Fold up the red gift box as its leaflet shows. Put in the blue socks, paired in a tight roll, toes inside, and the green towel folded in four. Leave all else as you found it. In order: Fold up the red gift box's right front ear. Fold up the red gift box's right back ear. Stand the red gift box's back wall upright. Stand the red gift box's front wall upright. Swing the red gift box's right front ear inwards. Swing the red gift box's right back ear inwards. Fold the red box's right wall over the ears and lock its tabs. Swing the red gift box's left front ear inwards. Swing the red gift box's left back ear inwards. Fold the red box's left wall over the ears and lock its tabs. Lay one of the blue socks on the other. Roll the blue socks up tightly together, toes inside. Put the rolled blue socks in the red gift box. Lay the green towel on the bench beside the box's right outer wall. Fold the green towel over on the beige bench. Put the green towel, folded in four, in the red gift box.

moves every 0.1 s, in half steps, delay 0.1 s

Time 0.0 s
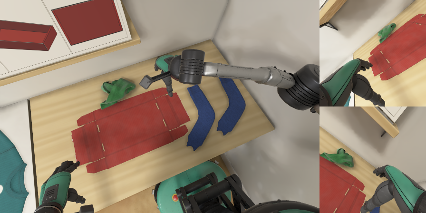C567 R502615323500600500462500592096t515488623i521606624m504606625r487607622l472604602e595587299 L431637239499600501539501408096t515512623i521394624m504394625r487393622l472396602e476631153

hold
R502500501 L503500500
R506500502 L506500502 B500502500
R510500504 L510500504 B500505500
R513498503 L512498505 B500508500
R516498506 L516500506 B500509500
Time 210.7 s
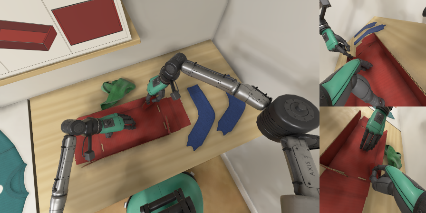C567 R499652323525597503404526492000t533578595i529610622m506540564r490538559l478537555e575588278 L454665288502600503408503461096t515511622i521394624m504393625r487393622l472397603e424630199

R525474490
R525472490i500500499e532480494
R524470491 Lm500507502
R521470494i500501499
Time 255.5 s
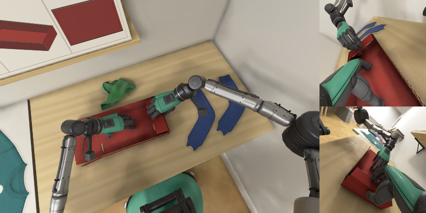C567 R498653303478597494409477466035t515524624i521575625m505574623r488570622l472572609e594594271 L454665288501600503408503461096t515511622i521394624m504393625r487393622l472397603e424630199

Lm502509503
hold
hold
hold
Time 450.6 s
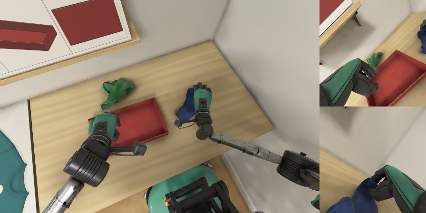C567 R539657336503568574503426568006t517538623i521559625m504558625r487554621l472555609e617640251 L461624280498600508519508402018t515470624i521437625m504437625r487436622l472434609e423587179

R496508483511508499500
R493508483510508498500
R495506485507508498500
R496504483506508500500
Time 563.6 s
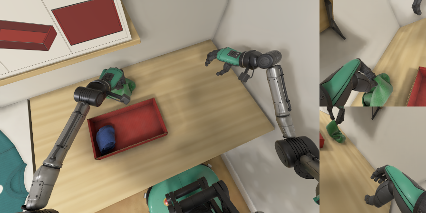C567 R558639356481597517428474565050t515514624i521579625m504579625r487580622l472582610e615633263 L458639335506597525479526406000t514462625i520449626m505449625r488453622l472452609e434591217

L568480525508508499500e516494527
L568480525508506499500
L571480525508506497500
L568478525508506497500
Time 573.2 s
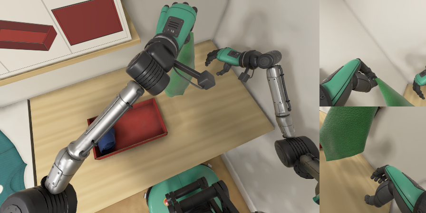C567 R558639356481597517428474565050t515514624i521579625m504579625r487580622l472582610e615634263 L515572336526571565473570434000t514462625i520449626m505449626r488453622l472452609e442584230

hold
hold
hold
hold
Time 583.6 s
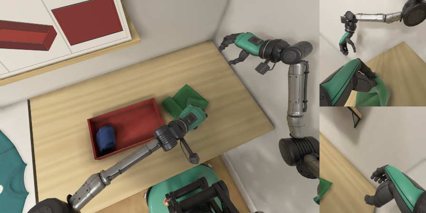C567 R565618356477593529442463572050t515514624i521579625m504579625r487580622l472582610e618632264 L537647296530592526431540440000t515462625i520449626m505450625r488453622l472452609e439602219

L502522489496498505500
L502526489495496506500
L501526487495496506500
L501520490
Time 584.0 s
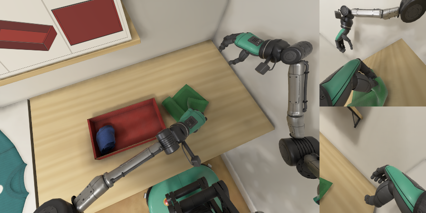C567 R565618356477593529442463572050t515514624i521579625m504579625r487580622l472582610e618632264 L537652294527593524431536437000t515462625i520449626m505450625r488453622l472452609e440605218

L499514492497498503500
hold
L500502500
hold
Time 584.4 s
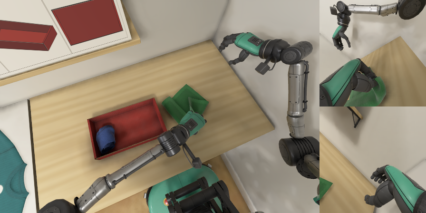C567 R565618356477593529442463572050t515514624i521579625m504579625r487580622l472582610e618632264 L537654293525594522431534436000t514462625i520449626m505450625r488453622l472452609e441607217

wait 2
Lt503474489m500505497r500499500l500499500
Lt502484494i500506497m499498499r499493501l499494501
Lt501504498i501489500m499485500r499480502l498481501
Lt501519500i501480501m500480501r499472501l500475500
Lt501523500i500478499m500483500r501481500l501481499
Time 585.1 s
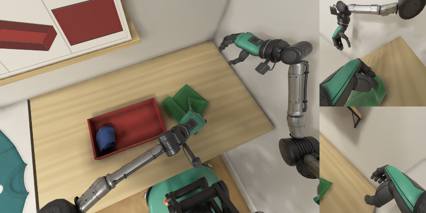C567 R565618356477593529442463572050t515514624i521579625m504579625r487580622l472582610e618632264 L537655293525594522431534436000t514461624i521446626m504445625r487445623l471444610e441607218

Lm500487500r501493498
Lt500507500i500494499m500494500r501497498l501494499
Lt500501500r500497499
hold
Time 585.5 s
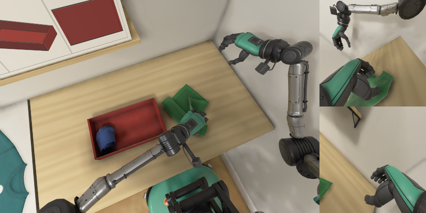C567 R565618356477593529442463572050t515514624i521579625m504579625r487580622l472582610e618632264 L537655293525594522431534436043t515482624i521424625m504425625r488427622l472425609e441607218

hold
hold
L500496500
L499492502
L496488505
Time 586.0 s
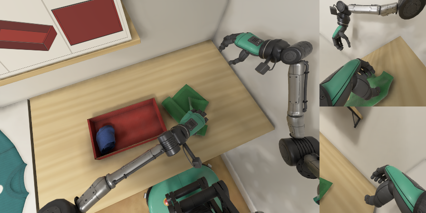C567 R565618356477593529442463572050t515514624i521579625m504579625r487580622l472582610e618632264 L537654293525594522431533436042t515482624i521425625m504425625r488424622l472422609e441607218

L495484506
L492480509497496503500
L485474514493490508500
L477466523489484512500e500472521
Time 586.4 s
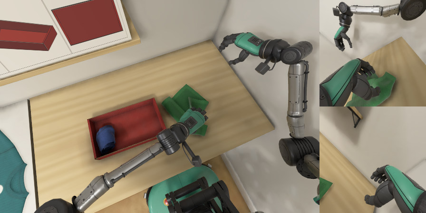C567 R565618356477593529442463572050t515514624i521579625m504579625r487580622l472582610e618632264 L536652294524595522431533435042t515482624i521425625m504425625r488424622l472422609e440605218

L474464530485482514500
L471470533485480514500
L471480533484478512500
L467492535484476512500
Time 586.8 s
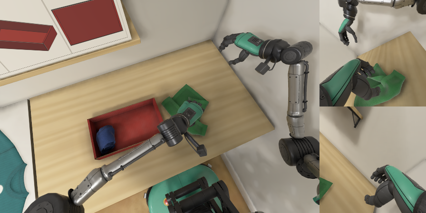C567 R565618356477593529442463572050t515514624i521579625m504579625r487580622l472582610e618632264 L531645299514598516438521425042t515482624i521425625m504425625r488424622l472422609e441599223

L467500535482478511500
L464502535484478510500
L464504535482478508500
L464506538484476510500
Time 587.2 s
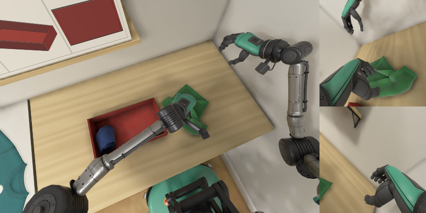C567 R565618356477593529442463572050t515514624i521579625m504579625r487580622l472582610e618632264 L523645306505600505450507414042t515482624i521425625m504425625r488424622l472422609e444596228

L466506539484476510500
L467508540484476510500
L469510542484478510500e530484532
L473512543484478510500
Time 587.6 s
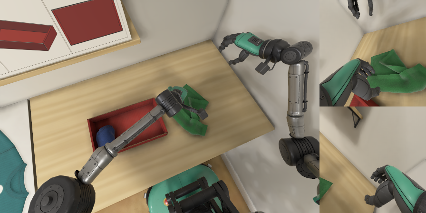C567 R565618356477593529442463572050t515514624i521579625m504579625r487580622l472582610e618632264 L516646313499600493465493407042t515482624i521425625m504425625r488424622l472422609e448594233

L477512544482478508500
L482514545481478507500
L485516548479478506500
L488522548479480506500
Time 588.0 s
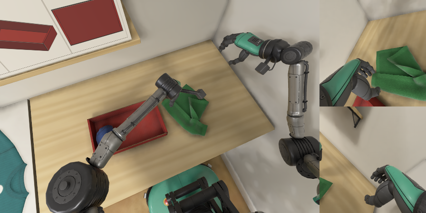C567 R565618356477593529442463572050t515514624i521579625m504579625r487580622l472582610e618632264 L511649322497598479480478404042t515482624i521425625m504425625r488424622l472422609e457592240

L489524546480480504500
L491520537486484504500
L495514527490490502500
L497506513495494503500
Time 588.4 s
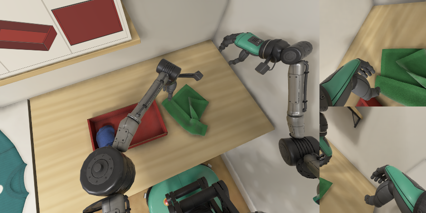C567 R565618356477593529442463572050t515514624i521579625m504579625r487580622l472582610e618632264 L509653330498593464494464407042t515482624i521425625m504425625r488424622l472422609e472592248

L499502504
L499500502502500501500
hold
hold
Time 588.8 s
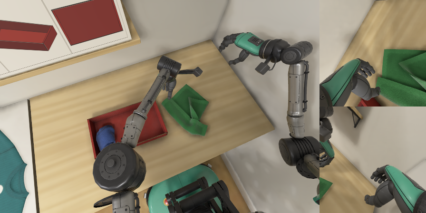C567 R565618356477593529442463572050t515514624i521579625m504579625r487580622l472582610e618632264 L508654332498592462497462408042t515482624i521425625m504425625r488424622l472422609e477591249

L503504500
L504510498
L505516497
L505522497
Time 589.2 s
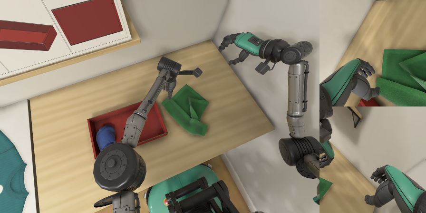C567 R565618356477593529442463572050t515514624i521579625m504579625r487580622l472582610e618632264 L509655332498593462496462408042t515482624i521425625m504425625r488424622l472422609e477592249

L504524495
L502524494
L501518496
L500514497
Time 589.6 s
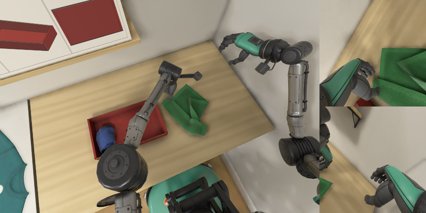C567 R565618356477593529442463572050t515514624i521579625m504579625r487580622l472582610e618632264 L509660331498592462496462408042t515482624i521425625m504425625r488424622l472422609e478594249

hold
L498502499
hold
hold
L501500496503500500500t500497500i500503500m500503500r500503500l500504500
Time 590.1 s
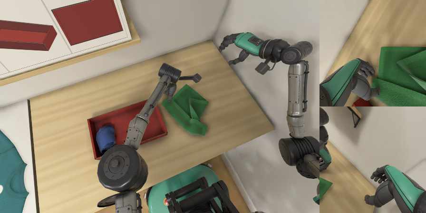C567 R565618356477593529442463572050t515514624i521579625m504579625r487580622l472582610e618632264 L509662331498593462496462408042t515482624i521425625m504425625r488424622l472422609e478595249

L501500493506500500500t500494500i500505500m500505500r500505500l500506500
L499502492508500499500i500505500m500505500r500505500
L498502493510500498500t499496500i500505500m500505500r500505500l500506500e470498492
L500502494508500499500t499496500i500505500m500505500r500505500l500505500
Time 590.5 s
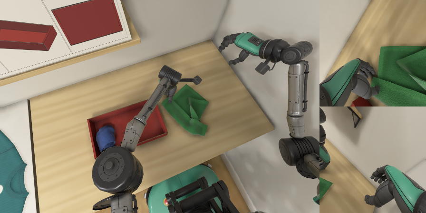C567 R565618356477593529442463572050t515514624i521579625m504579625r487580622l472582610e618632264 L509662330498594465497465406033t516477624i521429625m504429625r488429622l472427609e474596247

L501500496508500499500t500496500i500505500m500505500r500505500l500505500
L501502496508500499500t500496500i500505500m500505500r500505500l501505500
L501502496508500499500t500496500i500505500m500505500r500505500l501505500
L498502496508500499500t500496500i500505500m500505500r500505500l500505500
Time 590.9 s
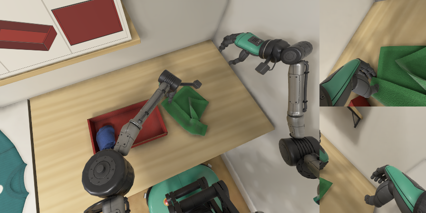C567 R565618356477593529442463572050t515514624i521579625m504579625r487580622l472582610e618632264 L509663329499596471496471404023t515473624i521435626m504435625r488435622l472433609e469596245

L501502496508500499500t500496500i500506500m500505500r500505500l500505500
L500500497508500499500t500495500i500506500m500505500r500505500l500505500
L500500497507500498500t500495500i500506500m500505500r500505500l500505500
L500500494507500498500t500495500i500506500m500506500r500505500l500505500
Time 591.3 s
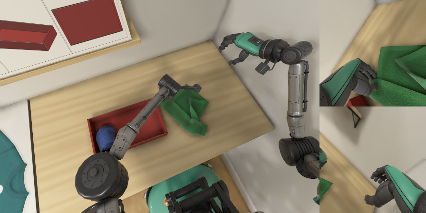C567 R565618356477593529442463572050t515514624i521579625m504579625r487580622l472582610e618632264 L509663329499597477496477403012t515468624i521442626m504442626r488441622l472440609e466596244

L500500494508500499500t500495500i500506500m500506500r500505500l500505500
L501500498t500495500i500507499m500506500r500505500l500505500
L500502503t500495500i500507498m500506500r500506500l500505500
L500502503t500494499r500506500l500505500
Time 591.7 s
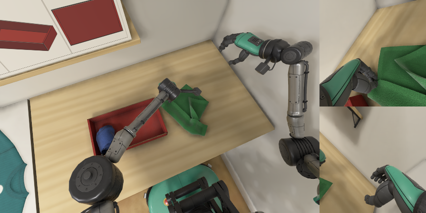C567 R565618356477593529442463572050t515514624i521579625m504579625r487580622l472582610e618632264 L509663328499598482496482402000t515463625i521448626m504449626r488447622l472446609e463597242

Lt500492499m500504499
Lt501491497m500503498
Lt502482494i499508497m501505497
Lt503475490i498512495m501508496
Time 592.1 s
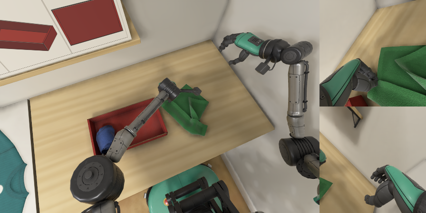C567 R565618356477593529442463572050t515514624i521579625m504579625r487580622l472582610e618632264 L509663329499598482496482402000t514462626i521451625m504451626r488453622l472451609e463597242

Lt503474489i498513495m501508496
Lm501509496
hold
L500498500
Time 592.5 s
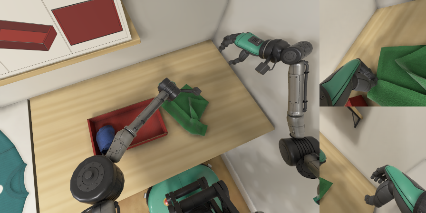C567 R565618356477593529442463572050t515514624i521579625m504579625r487580622l472582610e618632264 L509663329499598482496482402000t514460625i521453624m504451626r488453622l472451609e463597242

L498488499503504500500
L497476497506508500500
L491464495507512498500
L490456494510516498500
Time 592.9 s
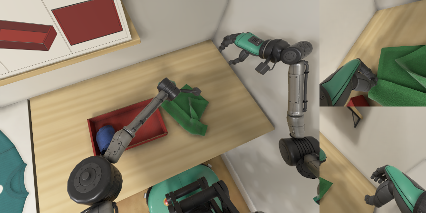C567 R565618356477593529442463572050t515514624i521579625m504579625r487580622l472582610e618632264 L509661328499599484494484402000t514459625i522454624m505451626r488453622l472451609e462596242

L487456491510518498500
L485464490508518499500
L485474490506514500500
L489482491504510498500
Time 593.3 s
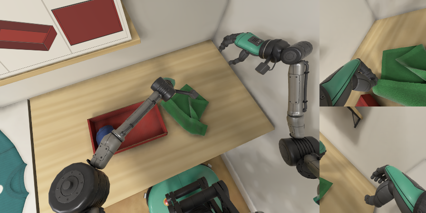C567 R565618356477593529442463572050t515514624i521579625m504579625r487580622l472582610e618632264 L506653327498600491482490402000t514459625i522454624m505451626r488453622l472451609e455594238

hold
hold
L500500500500502500500
hold
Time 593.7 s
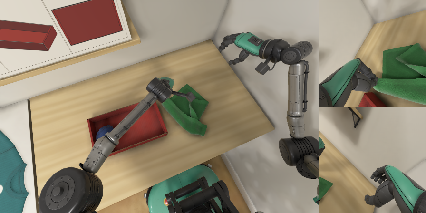C567 R565618356477593529442463572050t515514624i521579625m504579625r487580622l472582610e618632264 L505651326498600493478493403000t514459625i522454624m505451626r488453622l472451609e452594236

hold
hold
R491508498498498499500t500503500i500497500m500498500r500497500l500499500 L498496499501506498500
R483520495497498497500t500505500i500495500m500495500r500495500l500493500 L497492497503512497500
R473532495494496495500t500505500i500495500r500495500l500491500 L494490495503518497500
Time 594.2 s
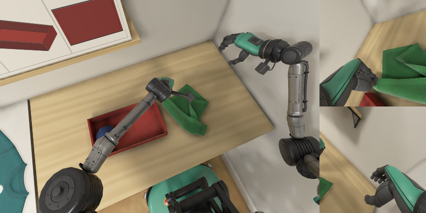C567 R565618356477593529441463572049t515514624i521579625m504579625r487579622l472582610e618632264 L505651326498600493476493403000t514459625i522454624m505451626r488453622l472451609e452594236

R467538492491496492500t500505500i500495500m500495500r500494500l500497500 L491488492504524495500
R463542491489494491500t500504500i500496500m500496500l500497500 L491486492505526497500e481494486
R464544490489496491500t500500499i500499500m500501500 L490486494505528497500e482494487
R464542490491496492500t500506499i500497500m500499500 L490486494504528495500e485496490
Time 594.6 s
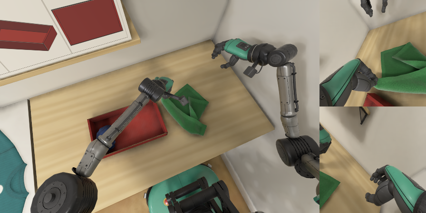C567 R559626355481595523438470572037t515520625i521572625m504573625r487572622l472575610e616633264 L503648325500600496461497408000t514459625i522454624m505451627r488453622l472451609e448593234

R464540490491496492500t500502500i500499500m500498500 L490484494505526494500
R461540490492496493500t500505500i500497500m500498500 L490484494504526495500
R460540489492498493500t501513497i500493498m500496499 L491486492504528495500
R462542488492498493500t500499500i500501500m500499500 L491486492504528495500
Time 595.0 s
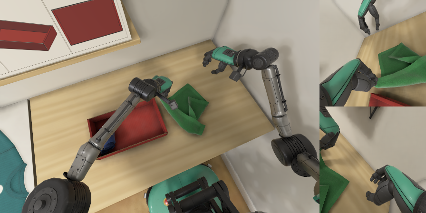C567 R551635353486598516434479572032t515524624i521570625m504571625r487572622l472573610e612634265 L502646324502600500444501417000t514459624i522454624m505451627r488453622l472451609e446593231

R462542488492498493500 L491488492504526495500
R462542488494496492500m500501501 L492486493505526497500
R460540489494496492500 L490486494505526497500
R460538489492498493500 L490486494505528494500
